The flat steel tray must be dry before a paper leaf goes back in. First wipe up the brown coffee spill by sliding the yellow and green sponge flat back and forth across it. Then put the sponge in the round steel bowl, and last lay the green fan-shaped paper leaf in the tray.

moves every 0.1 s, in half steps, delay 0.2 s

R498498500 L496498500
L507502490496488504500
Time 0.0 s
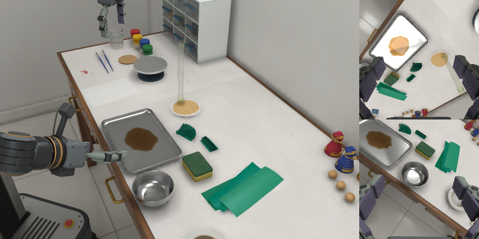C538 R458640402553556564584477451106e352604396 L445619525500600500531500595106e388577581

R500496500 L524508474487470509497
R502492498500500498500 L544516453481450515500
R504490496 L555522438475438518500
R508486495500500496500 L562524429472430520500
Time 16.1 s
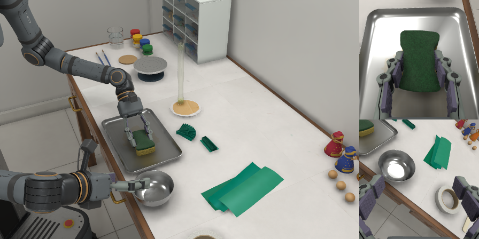C538 R471659398560551561580464452106e362639393 L468699478535564431411500455047e371647543

L410502621
L401502635
L406502631
L428500597
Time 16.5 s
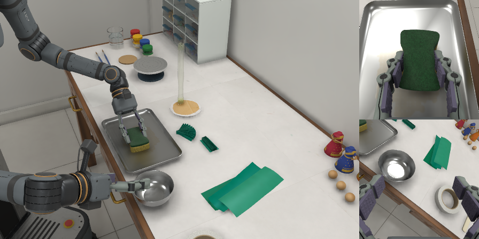C538 R471659398560551562580464452106e361639393 L460699487535564432411500454047e366645549

L455500559
L478500526
hold
hold
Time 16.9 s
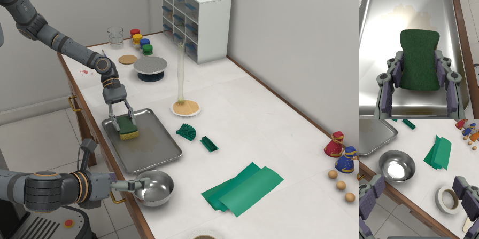C538 R471659398560551562580464452106e362639393 L450699502535564432411500455047e360634569

hold
L521500465
L550500428
L575500391
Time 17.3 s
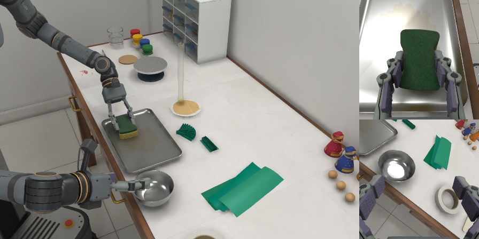C538 R471659398560551562580464452106e362639393 L450699502535564431411500455047e360633570

L588500372
L593500365
L584500376
L546498445
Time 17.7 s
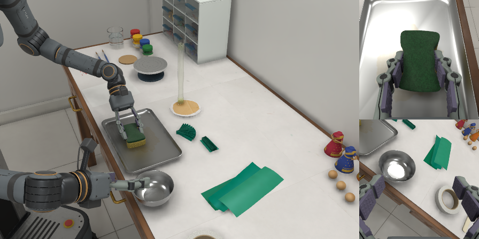C538 R471659398560551561580464452106e362639393 L460699487535564431411500455047e364643555

L502498528
L466500602
L447500642
L440500656
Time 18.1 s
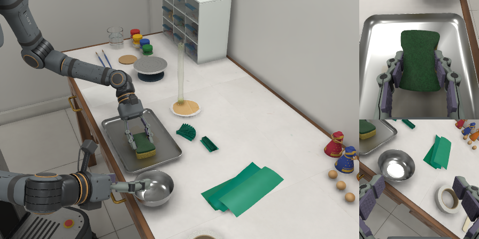C538 R471659397560551562580464452106e362639393 L467699479534564432411500455047e371648540

L445502644
L482502575
L527500492
L562500423
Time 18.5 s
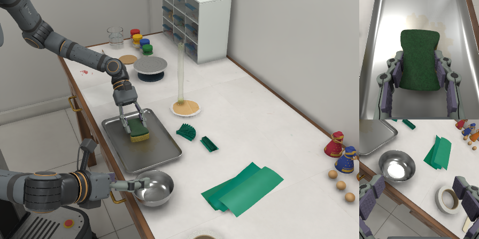C538 R471659398560551562580464452106e361639393 L460699500535564431411500455047e367639562

L583500384
L590500369
L584498378
L543498443
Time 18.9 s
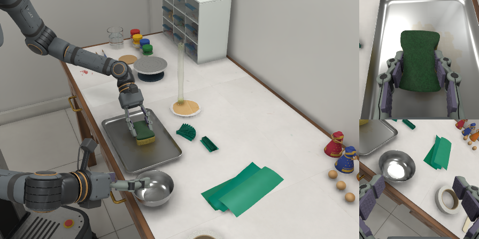C538 R471659398560551561580464452106e362639393 L468699491535564431411499455047e371642555

L494498524
L453500595
L430502633
L420502646
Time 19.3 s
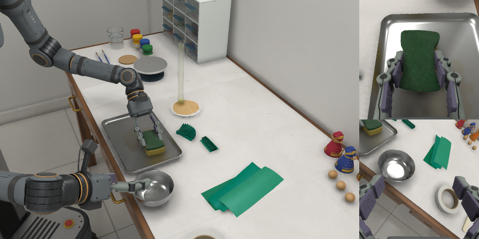C538 R471659398560551562580464452106e362639393 L475699481534564431411499455047e378647541

L425502635
L459500561
L498500478
L529500404
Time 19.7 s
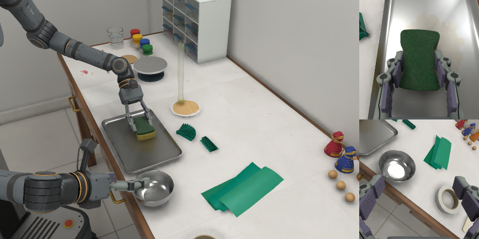C538 R471659398560551562580464452106e361639393 L465699500535564432411500455047e371639561

L547500365
L554500350
L549498359
L512498429
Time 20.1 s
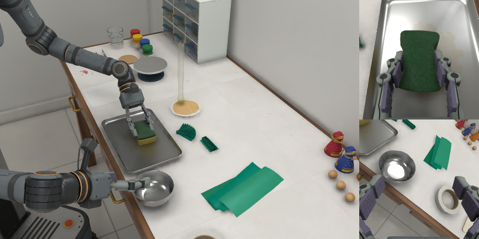C538 R471659398560551561580464452106e362639393 L468699491535564431411500455047e371642555

L469500512
L431500583
L410500621
L401500635
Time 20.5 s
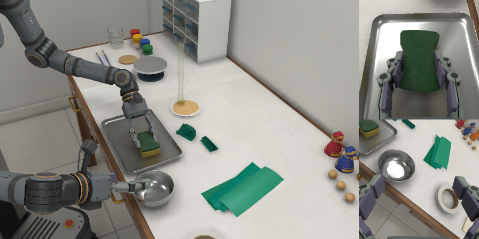C538 R471659397560551562580464452106e362639393 L470699480535564432411500455047e374647541

L408502623
L446502554
L488502471
L526500402
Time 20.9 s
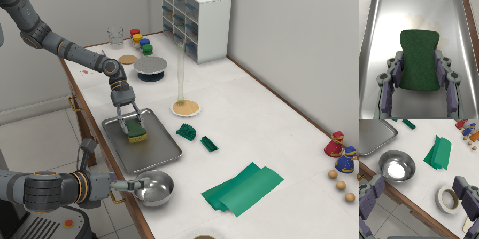C538 R471659398560551562580464452106e361639393 L457699499535564432411500454047e365639562

L545500365
L554498350
L553498354
L539498389
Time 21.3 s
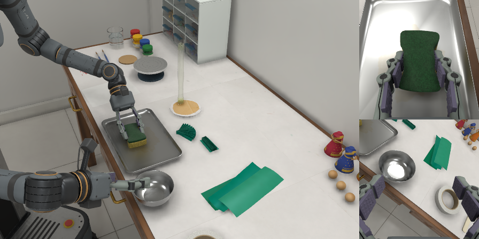C538 R471659398560551561580464452106e362639393 L460699487535564431411500455047e364643555

L521498431
hold
hold
hold
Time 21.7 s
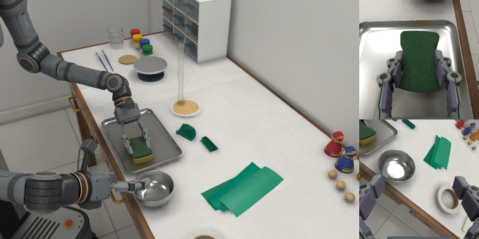C538 R471659398560551561580464452106e362639393 L466699471534564432411500455047e369649535

hold
L500468500
L502436494500502500500
L510410473500508500500
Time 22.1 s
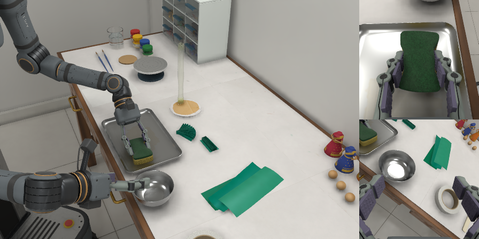C538 R471659398560551561580464452106e361639393 L466699470534564432411500455047e370649533

L518402445500514498500
L529412414500522500500
L536428392500528500500
L542448377500532500500
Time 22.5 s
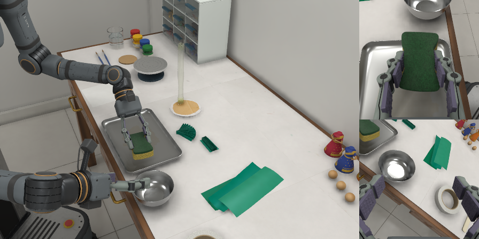C538 R471659398560551561580464452106e361639393 L467687465532564430409500458047e371649532

L544464369500534500500
L545482365500534500500
L542496367500534500500
L537510379500532498500
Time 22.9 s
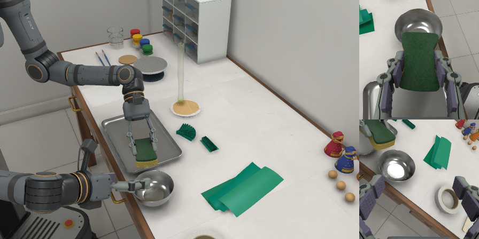C538 R471659398560551561580464452106e361639393 L474680447520565426404500473047e383648517

L532518396498528498500
L522516429
hold
hold
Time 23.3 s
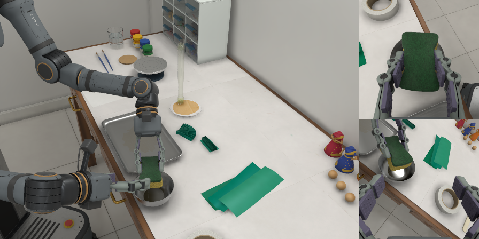C538 R471659398560551561580464452106e361639393 L479681430509565424401500488047e398640503

hold
hold
hold
hold
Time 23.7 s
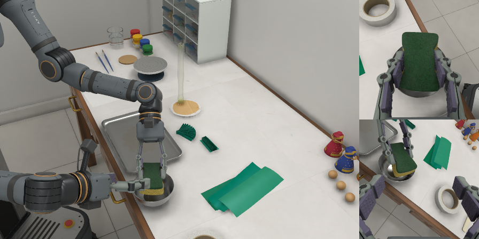C538 R471659398560551561580464452106e361639393 L481682425506564423400500492047e402637500

hold
hold
L500498502
hold
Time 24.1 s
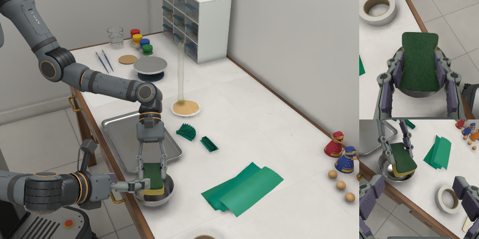C538 R471659398560551562580464452106e361639393 L481682425506564423400500492047e402637500

hold
hold
hold
L498530502
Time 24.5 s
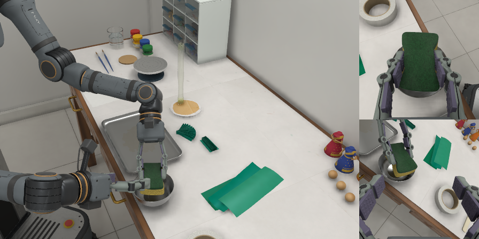C538 R471659398560551562580464452106e361639393 L481682425506564423400500492047e402637500

L500560502
L500580504
L500574504500500500514
L498548504
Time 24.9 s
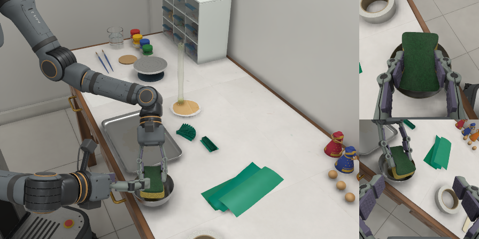C538 R471659398560551562580464452106e361639393 L481687425506564423400500492047e403636500

L498518502502500500530
L496494502
L498480502
hold
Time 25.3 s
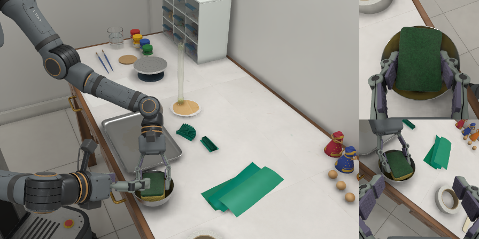C538 R471659398560551561580464452106e361639393 L481695425506564424400500492068e406635500

L498484502
hold
hold
hold
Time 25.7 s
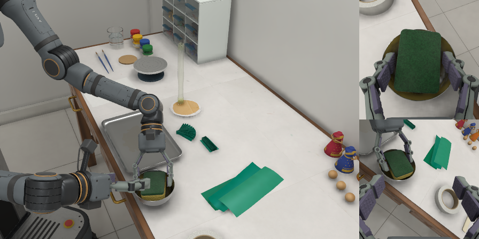C538 R471659398560551562580464452106e361639393 L481692425506565424400500492077e405635500

hold
hold
hold
L496496500
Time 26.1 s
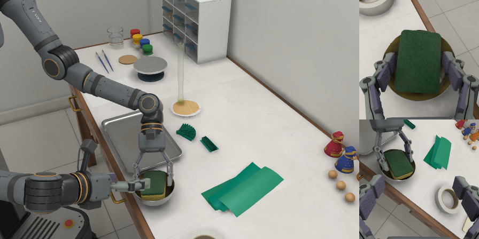C538 R471659398560551562580464452106e361639393 L481692425506565424400500492077e405635500

hold
hold
hold
hold
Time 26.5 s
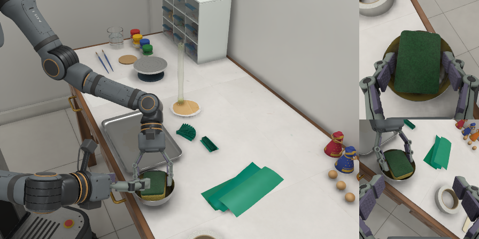C538 R471659398560551562580464452106e361639393 L481692425506565424400500492077e405635500

L498468502498500500507
L498436504
L503404512496494498500
L510398527490488495500
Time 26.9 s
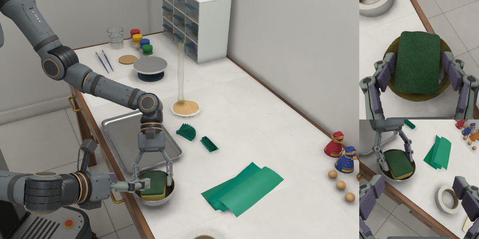C538 R471659398560551562580464452106e361639393 L481691425506565424400500492077e405635500

L524434552483476493500
L538480579473464488492
L544520600467454485500
L546538612465448481484
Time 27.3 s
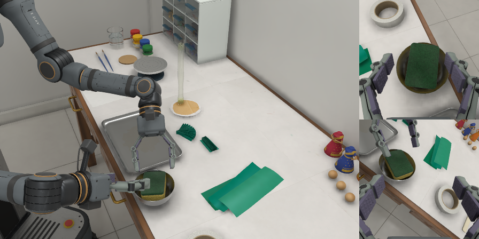C538 R471659398560551562580464452106e361639393 L483678429513560421401502485084e400639502

L539540617465446479500
L533536621470444476483
L525532620474442476500
L519528618478438476490
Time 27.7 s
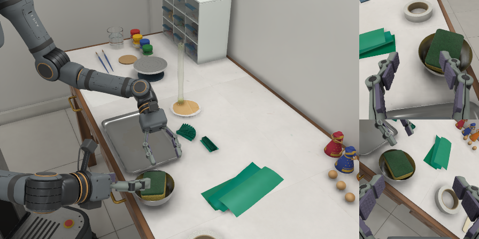C538 R471659398560551562580464452106e361639393 L490682444538544419408505460066e393645514

L511526615482436479500
L505524611485434481489
L500524604491434485500
L495524596497434490489
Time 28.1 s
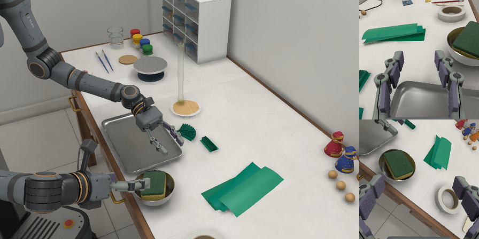C538 R471659398560551562580464452106e361639393 L493686459562530427422508437052e382648523

L492522578500444496500
L492516558502454500500
L491512541502466502500
L493506534502470502500
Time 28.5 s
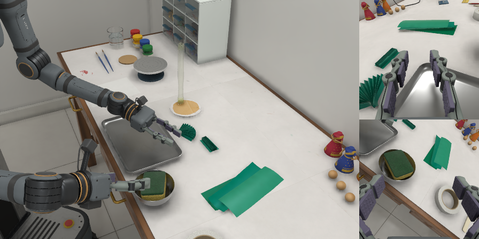C538 R471659398560551562580464452106e361639393 L493690475585523453449510414036e372650525

L494504530502474502500
L493504534502470506492
Re502498500 L489508543503462514500e478500476
L486506551502452522485
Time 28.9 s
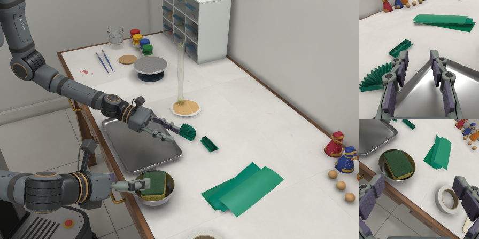C538 R471659398560551562580464452106e361639393 L493691480591524466463511408036e368650523

L482508557501448534500
L476504556499448544500
L472500552494454552500
L470494546490460551500
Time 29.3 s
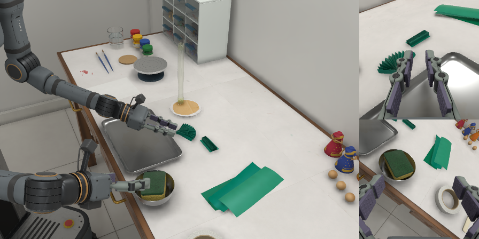C538 R471659398560551562580464452106e361639393 L491692487593534489485509402021e364650519

L471486540486468551500
L474484530487478543500
L481486519490486527500
hold
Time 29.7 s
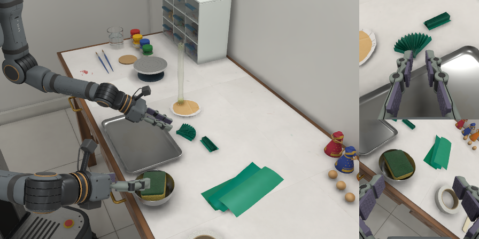C538 R471659398560551562580464452106e361639393 L488691494584554504502504400021e363650517

L496494504498496506500
hold
hold
hold
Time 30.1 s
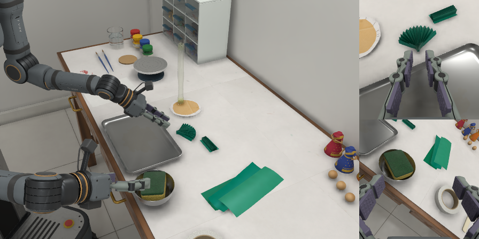C538 R471659398560551562580464452106e361639393 L486690496576564506508500400021e365650517

hold
L522516504500494500500
L546536508500490500500
L560552509500486500500
